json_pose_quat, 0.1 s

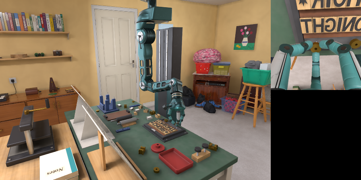R 55 316 57, -1 0 -100, -50 -87 0, 20, tips 0 -17 152, 15 9 152, -17 10 152. Base. Camera 695 1041 526, -43 -86 -26, -89 45 -3
{"arm": {"position": [0.055, 0.316, 0.057], "rotation": [0.001, 0.966, -0.257, -0.004], "gripper": 0.020, "thumb": [0.000, -0.017, 0.152], "index": [0.015, 0.009, 0.152], "middle": [-0.017, 0.010, 0.152]}, "base": [0.000, 0.000, 0.000]}

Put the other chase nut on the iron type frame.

{"arm": {"position": [0.082, 0.318, 0.070], "rotation": [0.011, 0.934, -0.357, -0.003], "gripper": 0.005, "thumb": [0.000, -0.010, 0.148], "index": [0.006, 0.006, 0.148], "middle": [-0.008, 0.004, 0.147]}}
